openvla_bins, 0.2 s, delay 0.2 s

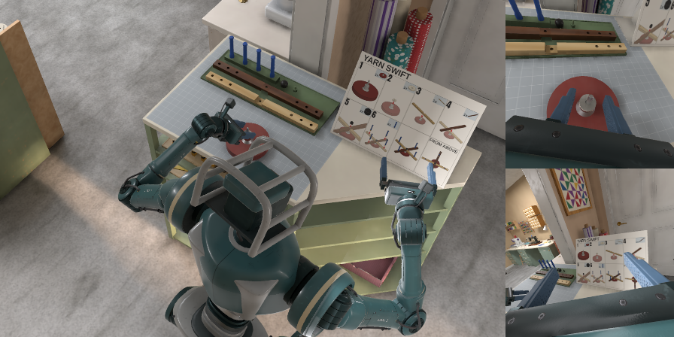R 403 -8 1558, 12 -76 64, 99 13 -3, 110. L -20 -127 1967, 61 1 79, 59 66 -46, 46. Base. Camera 1598, 1 -58 -81

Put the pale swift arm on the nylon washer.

128 128 128 128 128 128 255 138 130 123 131 145 143 108 128 128 128
